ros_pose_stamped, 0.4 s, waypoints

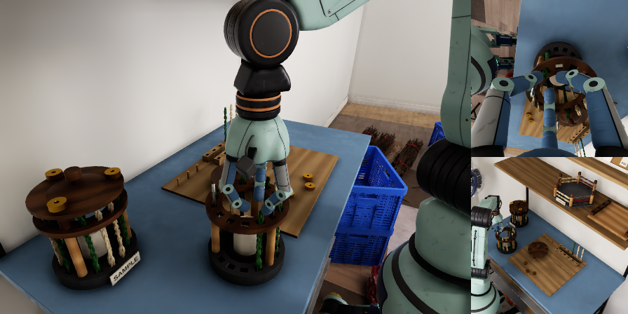R 260 219 981, -1 -2 -100, 98 -22 -1, 22, tips 0 -19 147, 16 10 146, -17 10 147. Base. Camera 103 558 1258, 44 -77 -47, -87 -50 0
pose: {position: {x: 0.2604, y: 0.2190, z: 0.9811}, orientation: {x: 0.780, y: 0.625, z: -0.011, w: 0.005}}
gripper: {position: 0.0224}
thumb: {thumb_x: 0.0000, thumb_y: -0.0191, thumb_z: 0.1468}
index: {index_x: 0.0163, index_y: 0.0097, index_z: 0.1465}
middle: {middle_x: -0.0169, middle_y: 0.0097, middle_z: 0.1471}
base: {forward: 0.0000, left: 0.0000, turn_left: 0.000}

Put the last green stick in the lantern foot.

pose: {position: {x: 0.3569, y: 0.0941, z: 1.0066}, orientation: {x: 0.884, y: 0.467, z: -0.003, w: 0.007}}
gripper: {position: 0.0226}
thumb: {thumb_x: 0.0000, thumb_y: -0.0185, thumb_z: 0.1468}
index: {index_x: 0.0167, index_y: 0.0099, index_z: 0.1465}
middle: {middle_x: -0.0172, middle_y: 0.0098, middle_z: 0.1470}
